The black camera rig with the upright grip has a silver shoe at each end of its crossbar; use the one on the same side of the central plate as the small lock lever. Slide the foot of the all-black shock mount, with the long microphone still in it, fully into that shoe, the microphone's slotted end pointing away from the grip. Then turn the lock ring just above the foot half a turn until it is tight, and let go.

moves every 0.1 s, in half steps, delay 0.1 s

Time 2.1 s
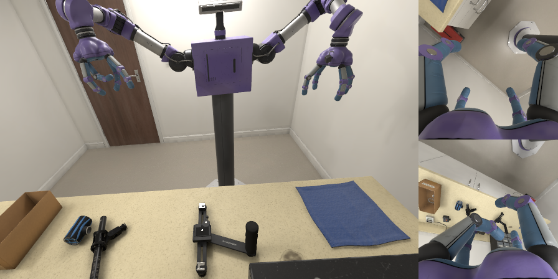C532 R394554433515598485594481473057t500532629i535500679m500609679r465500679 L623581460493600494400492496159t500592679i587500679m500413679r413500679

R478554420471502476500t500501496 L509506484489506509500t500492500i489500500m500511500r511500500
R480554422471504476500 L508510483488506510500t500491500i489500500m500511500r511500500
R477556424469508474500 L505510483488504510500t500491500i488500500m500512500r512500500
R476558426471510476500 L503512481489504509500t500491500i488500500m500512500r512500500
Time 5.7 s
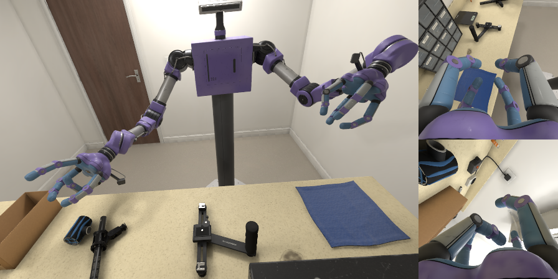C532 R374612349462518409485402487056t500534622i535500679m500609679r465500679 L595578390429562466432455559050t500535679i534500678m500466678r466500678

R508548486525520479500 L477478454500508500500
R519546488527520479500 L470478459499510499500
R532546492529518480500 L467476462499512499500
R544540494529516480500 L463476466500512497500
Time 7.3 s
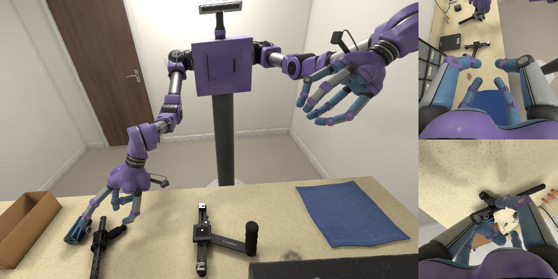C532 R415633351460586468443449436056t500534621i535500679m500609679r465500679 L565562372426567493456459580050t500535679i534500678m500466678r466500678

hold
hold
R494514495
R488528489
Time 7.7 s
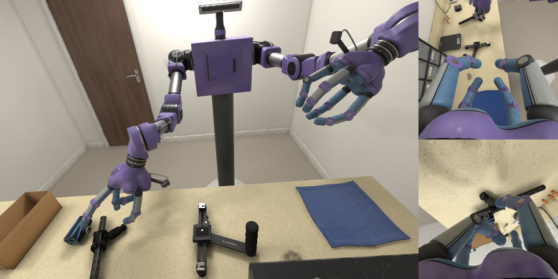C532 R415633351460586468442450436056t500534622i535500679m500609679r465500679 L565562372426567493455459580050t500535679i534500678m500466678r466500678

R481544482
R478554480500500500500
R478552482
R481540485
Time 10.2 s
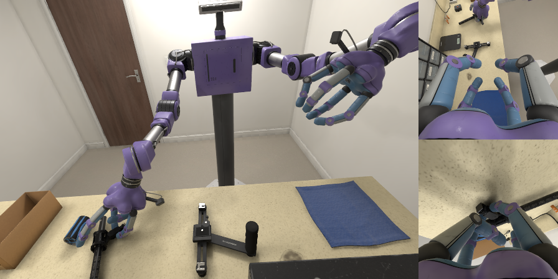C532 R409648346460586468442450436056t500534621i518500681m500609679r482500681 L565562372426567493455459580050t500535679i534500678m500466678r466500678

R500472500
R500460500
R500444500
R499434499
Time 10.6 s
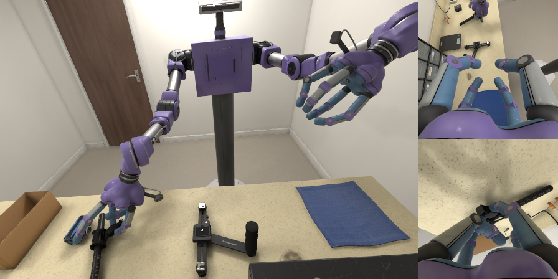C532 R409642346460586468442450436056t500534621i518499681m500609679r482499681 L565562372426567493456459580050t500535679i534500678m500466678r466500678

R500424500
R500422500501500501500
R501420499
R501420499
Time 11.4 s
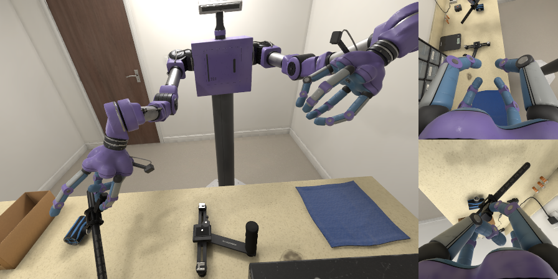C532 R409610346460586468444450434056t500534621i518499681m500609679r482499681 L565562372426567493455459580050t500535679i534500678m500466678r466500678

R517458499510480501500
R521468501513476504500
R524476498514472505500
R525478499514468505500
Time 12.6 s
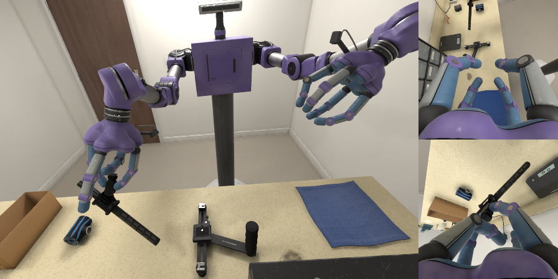C532 R424592346472591471502470405056t500534622i518499681m500609679r482499681 L565562372426567493455459580050t500535679i534500678m500466678r466500678

R523478502510468504500
R526476502510466504500
R524476503512466505500
R524476503510468504500
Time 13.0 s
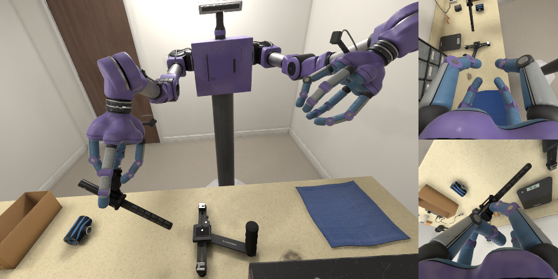C532 R429588346476593472526478406056t500534621i518499681m500609679r482499681 L565562372426567493455459580050t500535679i534500678m500466678r466500678

R524476503509468505500
R524476503509466505500
R523474505509466505500
R520476505509466502500
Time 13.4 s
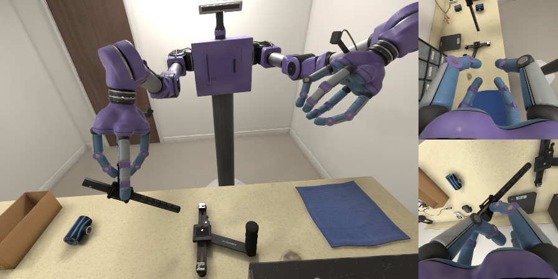C532 R434583347479594473550486414056t500534621i518499681m500609679r482500681 L565562372426567493455459580050t500535679i534500678m500466678r466500678

R523476505509466502500
R520476505507470504500
R514484502504482504500
R504496501501494501500
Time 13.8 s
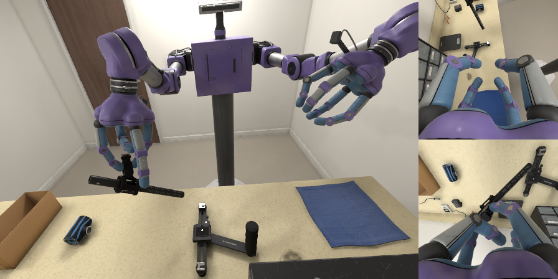C532 R439578348483595474568492427056t500534622i518500681m500609679r482500681 L565562372426567493455459580050t500535679i534500678m500466678r466500678

hold
R500498500
R503496500500498500500
R510488501503484503500
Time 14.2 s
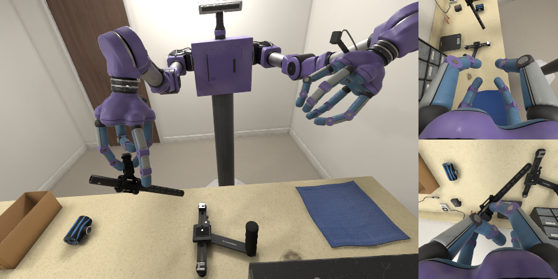C532 R439578348483595474569493428056t500534621i518500681m500609679r482500681 L565562372426567493455459580050t500535679i534500678m500466678r466500678

R517480505506472503500
R520478505506466503500
R519486503506466503500
R514496502506466503500
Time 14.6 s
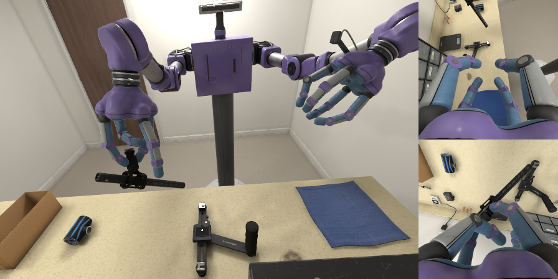C532 R443575349486596475583497444056t500534622i518500681m500609679r482500681 L565562372426567493455459580050t500535679i534500678m500466678r466500678

R511506500504466501500
R507516498503466497500
R504524496503466494500
R504528496501466496500
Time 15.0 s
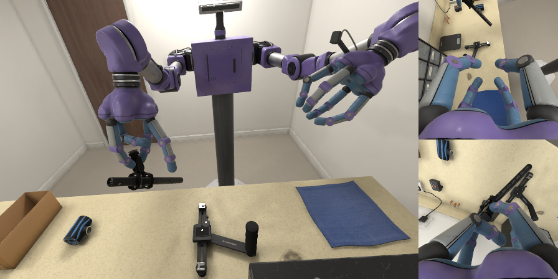C532 R445577349493597475594498466056t500534621i518500681m500609679r482500681 L565562372426567493455459580050t500535679i534500678m500466678r466500678

R504530496501464496500
R504528496498464496500
R503526497498466496500
R504526498498466496500
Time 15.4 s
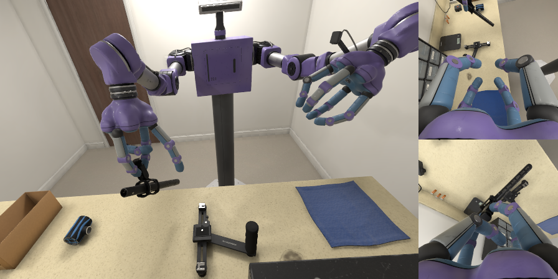C532 R446583348502597474600496492056t500534622i518500681m500609679r482500681 L565562372426567493455459580050t500535679i534500678m500466678r466500678

R506524497498466496500
R507522498496466496500
R513520498496466496500
R528512499497466497500
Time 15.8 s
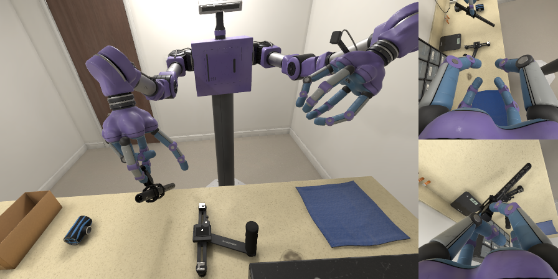C532 R448589347511596474598493518056t500534621i518500681m500609679r482500681 L565562372426567493455459580050t500535679i534500678m500466678r466500678

R547502502497466497500
R565492506497464500500
R577488508499464501500
R585482511499466501500
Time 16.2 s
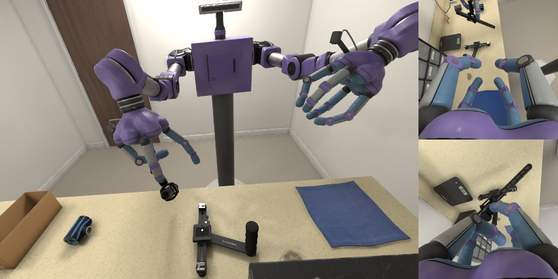C532 R459589348518596477590493543056t500534621i518500681m500609679r482500681 L565562372426567493455459580050t500535679i534500678m500466678r466500678

R585480514499466501500
R586480516497464503500
R584480518497464503500
R586480519497466500500
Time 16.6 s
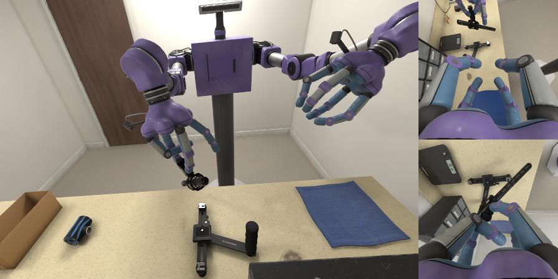C532 R478585351522596480576496565056t500534622i518500681m500609679r482500681 L565562372426567493456459580050t500535679i534500678m500466678r466500678

R583478522497466500500
R582480524499464501500
R582480524497464503500
R579480527497466503500
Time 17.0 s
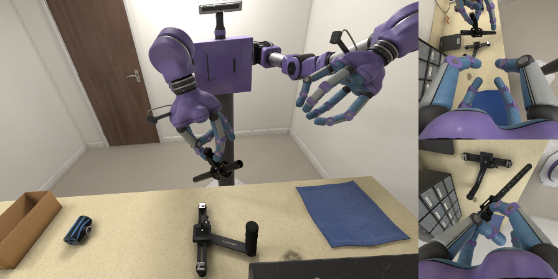C532 R496581356525596485556499583056t500534621i518500681m500609679r482500681 L565562372426567493455459580050t500535679i534500678m500466678r466500678

R579482529496466502500
R578480531496466502500
R576480532497466503500
R575480534497466503500
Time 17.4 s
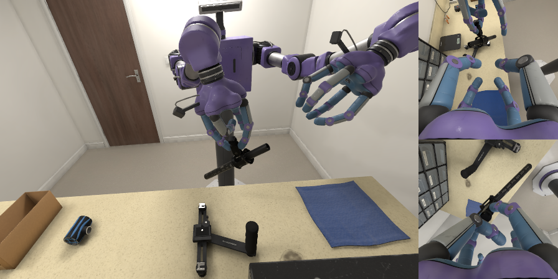C532 R513577362526596488534502594056t500534622i518500681m500609679r482500681 L565562372426567493456459580050t500535679i534500678m500466678r466500678

R574480535496466502500
R565484533497468500500
R553486528499474501500
R538488521499480501500
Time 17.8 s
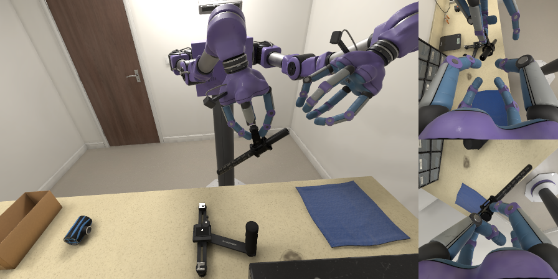C532 R527573370527596492510505599056t500534621i518500681m500609679r482500681 L565562372426567493455459580050t500535679i534500678m500466678r466500678

R525492515499488501500
R512496508500494500500
hold
hold
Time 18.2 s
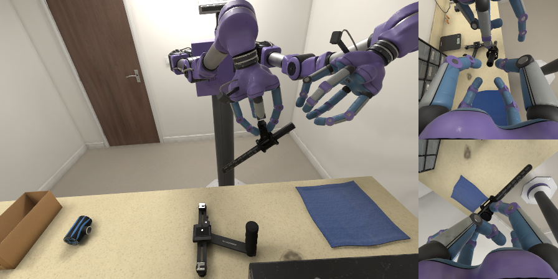C532 R532572372526596494502506600056t500534622i518500681m500609679r482500681 L565562372426567493455459580050t500535679i534500678m500466678r466500678

hold
R498496496496500499500
R498494493490500499500
R495490490483500501500
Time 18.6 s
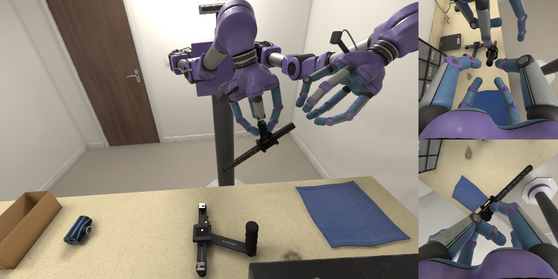C532 R532572372527596492502508600056t500534621i518500681m500609679r482500681 L565562372426567493455459580050t500535679i534500678m500466678r466500678

R493486490477500501500
R491484489474500498500
R491486489476500500500
R491490492482500499500
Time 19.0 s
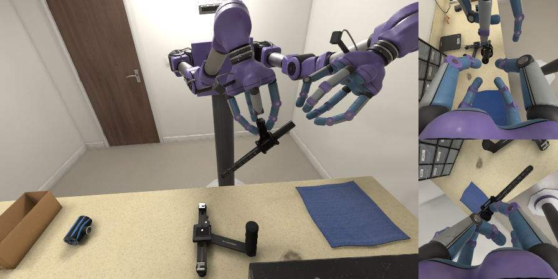C532 R530569369527593476502525597056t500534621i518500681m500609679r482500681 L565562372426567493456459580050t500535679i534500678m500466678r466500678

R494492495487500499500
hold
R499498499497500500500
R500498500
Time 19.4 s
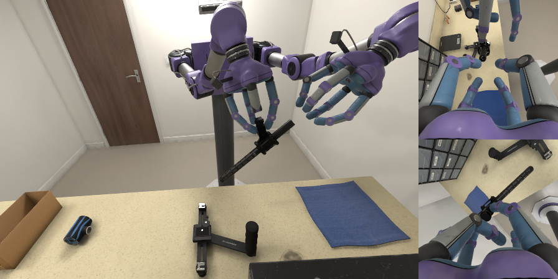C532 R529568367528591468502532595056t500534622i518500681m500609679r482500681 L565562372426567493455459580050t500535679i534500678m500466678r466500678

hold
L499500499t500496500i496500500m500504500r504500500
L488502495506498500500t500493498i491500497m500509497r509500497
L477502490508494500500t500497500i497500500m500503500r503500500
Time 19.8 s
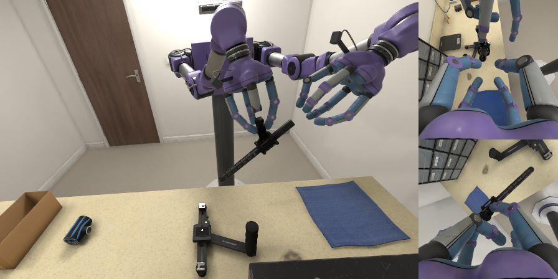C532 R529568367528591468502533594056t500534621i518500681m500609679r482500681 L565562372426567493455458579046t500533679i533500678m500467678r467500678

L463508485513490501500t500493497i489500496m500511496r511500496
L453514481514486502500t500502500i503500501m500498501r497500501
L450524484510490501500t500494498i492500497m500508497r508500497
L451530488504494498500t500503502i505500503m500494503r495500503
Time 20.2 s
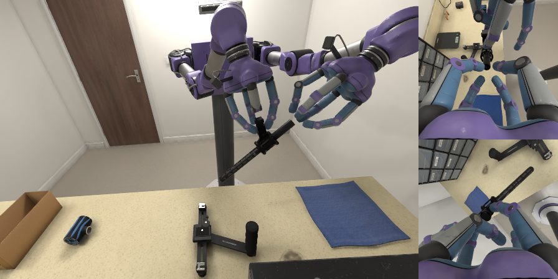C532 R529568367527591468502533594056t500534622i518500681m500609679r482500681 L556564369426567494450451571035t500529677i527500677m500474677r473500677

L459534492
L466532496500498500500
L476522497
L484514499
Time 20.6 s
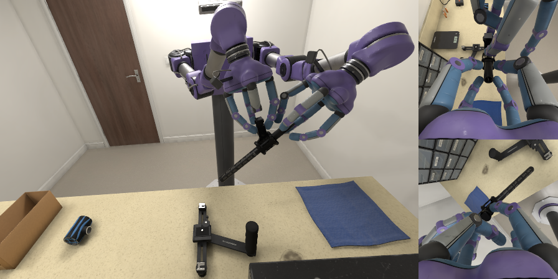C532 R529568367528591468502533594056t500534621i518500681m500609679r482500681 L548571367426567494449450570041t500530679i530500679m500470679r470500679

Li501500500r499500500
hold
hold
Lt500494500i494500500m500506500r506500500
Lt500488500i488500500m500512500r512500500
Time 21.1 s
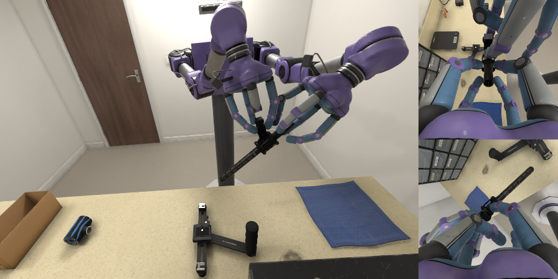C532 R529568367528591468502533594056t500534621i518500681m500609679r482500681 L546572367426567494449450570042t500530679i531500679m500469679r469500679

Lt500488500i487500500m500513500r513500500
Lt500496498i493500497m500507497r507500497
Lt500488494i481500490m500519490r519500490
Lt500482489i474500483m500526483r526500483
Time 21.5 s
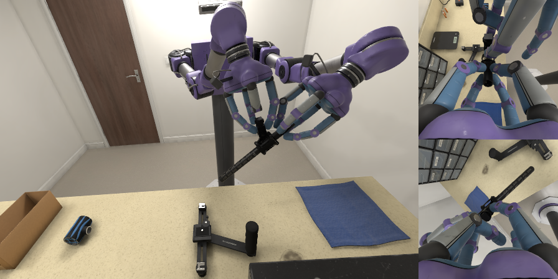C532 R529568367528591468502533594056t500534622i518500681m500609679r482500681 L546572367426567494449450570019t500519679i519500679m500480679r481500679

Lt500477486i467500477m500532478r532500478
Lt500476484i465500475m500534476r534500476
Lt500476484
Li465500475m500534476r534500476
hold
Ri507500500m500499499r493500500
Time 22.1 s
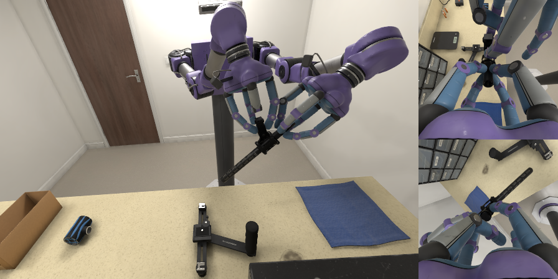C532 R529568367528591468502533594056t500534621i517500681m500609679r482500681 L546572367426567494449450570015t500517677i517500677m500483677r483500677

hold
Ri507500500m500498499r493500500
Ri507500500m500496500r493500500
Ri507500500m500495501r493500500
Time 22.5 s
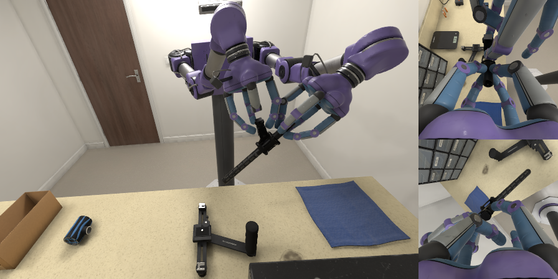C532 R529567367528591468502533594054t500534621i523500680m500608678r476500681 L546572367426567494449450570015t500517677i517500677m500483677r483500677

Ri507500500m500494501r493500500
Ri507500499r493500499
Ri507500499m500497500r493500499
Ri507500499r493500499
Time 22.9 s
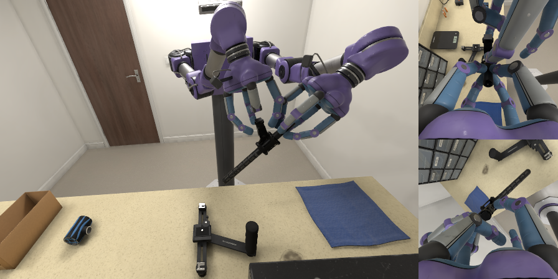C532 R529567367528591468502533594048t500534622i531500680m500601679r468500680 L546572367426567494448450570015t500517677i517500677m500483677r483500677

Ri507500499r493500499
Ri509500500r492500500
Rr493500500
hold
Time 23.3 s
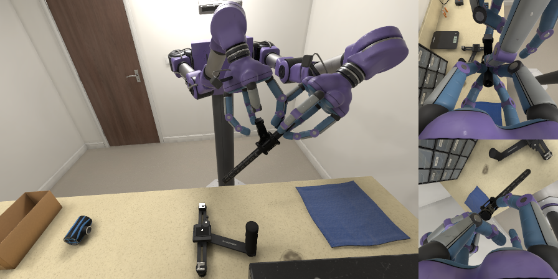C532 R529567367528591468502533594046t500534621i540500678m500600679r460500679 L546572367426567494448450570015t500517677i517500677m500483677r483500677

hold
R497492503
R495482506
R491470510
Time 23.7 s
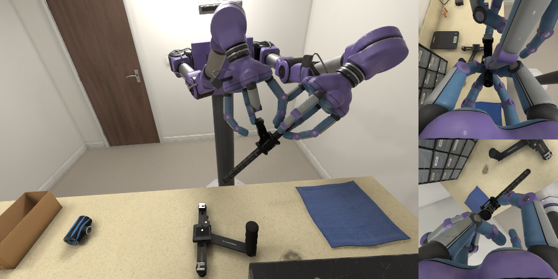C532 R529567368528591468502533594046t500534622i544500679m500600679r455500679 L546572367426567494448450570015t500517677i517500677m500483677r483500677

R485462513 L500500500499502501500
R481462512504504498500 L497502500493506502500
R475470507507506495500 L496502499489510503500
R472488498507510493500 L493506499483514504500
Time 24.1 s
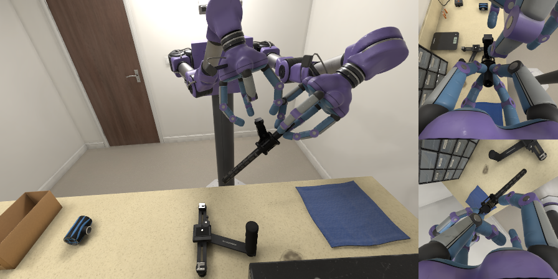C532 R526560370528591468503532595046t500534621i544500679m500600679r455500679 L546572367426567494450452572015t500517677i517500677m500483677r483500677

R470506491508512491500 L491506498479518505500
R470518486511514491500 L490508499473522505500t500475483i465501474m501533476
R470522483511516488500 L490506499472524507500
R468522484511516488500 L490508499472522507500
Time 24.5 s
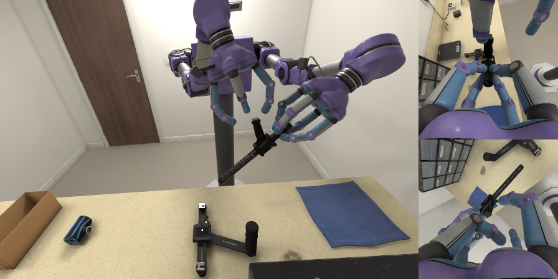C532 R520560369531591471513526596046t500534622i544500679m500600679r455500679 L544574367423564494461462584015t500517677i517500677m500483677r483500677

R467522486511516488500 L489508498472522507500
R467522486509516490500 L489508498470522505500
R467522486509516490500 L490506499470522505500
R467520486511516488500 L492508500470520505500
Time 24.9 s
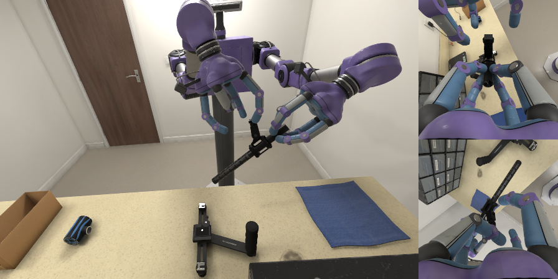C532 R513564365535590474527517595046t500534621i544500679m500600679r455500679 L542575367420559493478481596015t500517677i517500677m500483677r483500677

R466522487512516490500 L490508499469520507500
R466522487511516491500 L490506499469520507500
R467520489509516490500 L490506499470520505500
R468518490509516490500 L490508499470518505500
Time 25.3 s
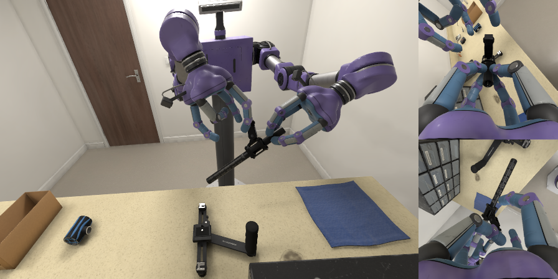C532 R506569363539589478539506592046t500534621i544500679m500600679r455500679 L539577366417555493493503600014t500517677i517500677m500483677r483500677

R468518490509516490500 L490508499468518506500
R474516493511516491500 L493506499468518506500
R477514495511516494500 L493506499468518506500
R483510495511516494500 L493506499468516506500
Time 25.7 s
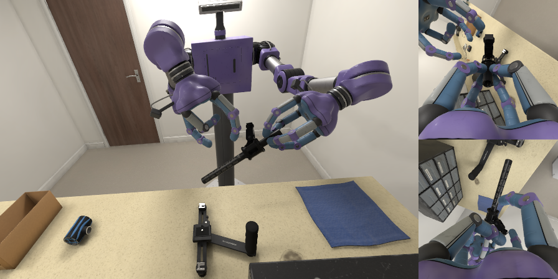C532 R500573361543588479550496587046t500534622i544500679m500600679r455500679 L537578366414550492507526596014t500517677i517500677m500483677r483500677

R486510498511516494500 L492506500468516506500m501533477r533501476
R486510498510516495500 L491506498468516506500
R487510499510516495500 L491508498468516506500
R489510498511516494500 L493506499468514506500
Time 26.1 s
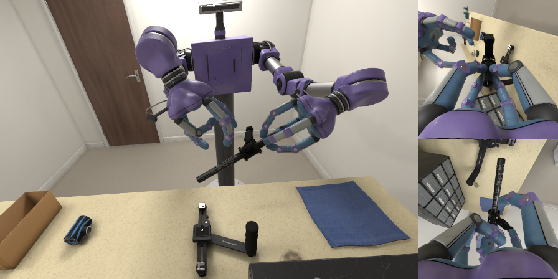C532 R496575360544588481559487579046t500534621i544500679m500600679r455500679 L535579366411545491517549586014t500517677i517500677m500483677r483500677

R489510498511514494500 L492504500468514506500
R489510498511514497500 L493506499466514504500
R487510496511516497500 L493508499466514504500
R486510498510516495500 L494506500466512504500
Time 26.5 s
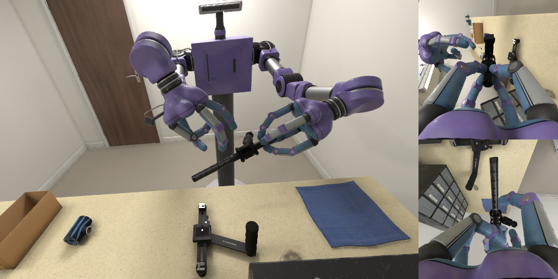C532 R494577360545588484567478571046t500534622i544500679m500600679r455500679 L534581365409541491524569569014t500517677i517500677m500483677r483500677

R487510499511516494500 L494506500466512504500
R490510499513516495500 L493504499465512506500
R490508499511516497500 L494506497465512506500
R493504499510514495500 L494506500466510504500
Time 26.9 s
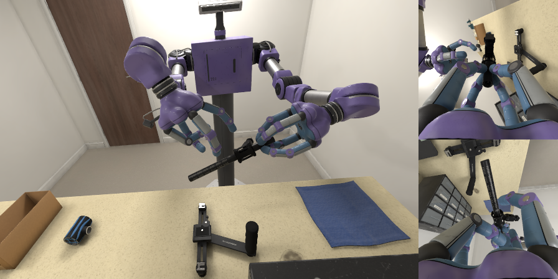C532 R491580359547587486574470560046t500534621i544500679m500600679r455500679 L532582365407535490527584546014t500517677i517500677m500483677r483500677

R497502500510512495500 L494506500466510504500
R506498500511512497500 L496506499465510503500
R511494500510510498500 L496506499465510503500
R514490502510510498500 L494506500463508504500
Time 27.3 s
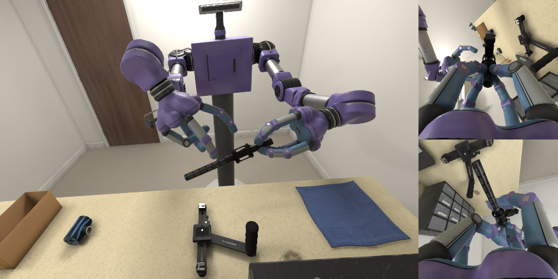C532 R491580359548587488579463550046t500534622i544500679m500600679r455500679 L531583365406531488528594520014t500517677i517500677m500483677r483500677

R516488504508510497500 L496506499463508504500
R519490503508510497500 L496506499465508503500
R520490502510508498500 L496504499465506503500
R519488503510508498500 L496506499465506503500
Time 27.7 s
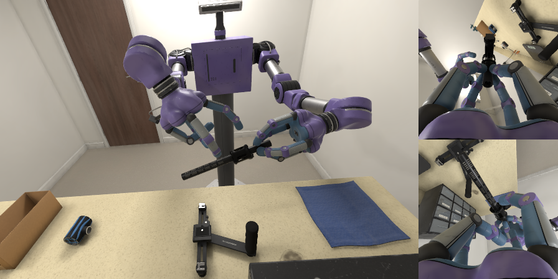C532 R494578360549587490581459541046t500534621i544500679m500600679r455500679 L530584365404526487527596493014t500517677i517500677m500483677r483500677

R516488504510510498500 L497506500465506503500
R516490504510510498500 L496504499465506503500
R516490504508508497500 L497506500465504503500
R517490505508508497500 L497506500465504503500
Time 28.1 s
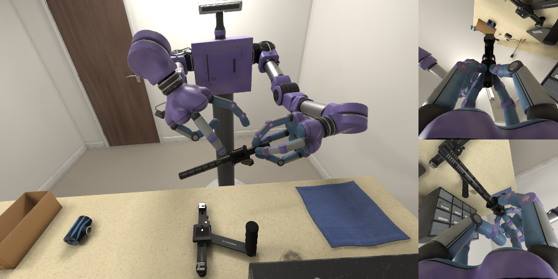C532 R498576361549587493583455532046t500534621i544500679m500600679r455500679 L529586364403521485524591466014t500517677i517500677m500483677r483500677

R517490505510510498500 L497506500465504503500
R516490504508508500500 L499504499468504503500t500475482i465502474r533502477
R513492504507506498500 L499504499472502501500
R509494502504506498500 L499504499480500501500
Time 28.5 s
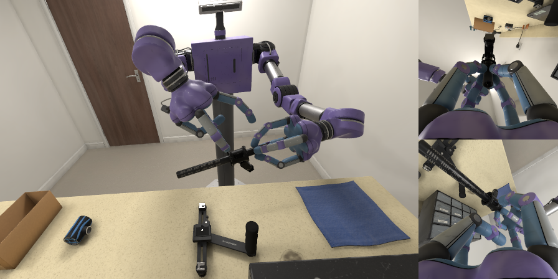C532 R502574362550586496585452524046t500534622i544500679m500600679r455500679 L528587364403515484522580444014t500517677i517500677m500483677r483500677

R506496503503504500500 L499502501487500502500
hold
hold
hold
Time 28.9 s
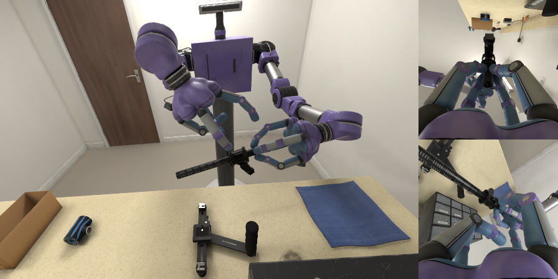C532 R503573362550586496585451520046t500534621i544500679m500600679r455500679 L528587364402513483522573435014t500517677i517500677m500483677r483500677

hold
R506514500500500497500
R514528499498498496500
R523544499498498496500
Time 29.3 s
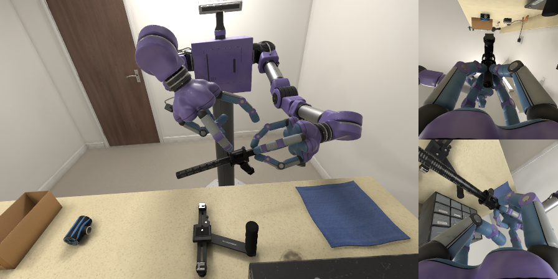C532 R504575362551586496584450520046t500534622i544500679m500600679r455500679 L528587364402513483522573435014t500517677i517500677m500483677r483500677

R528550499498500496500
R530552497
R527544498
R520532499
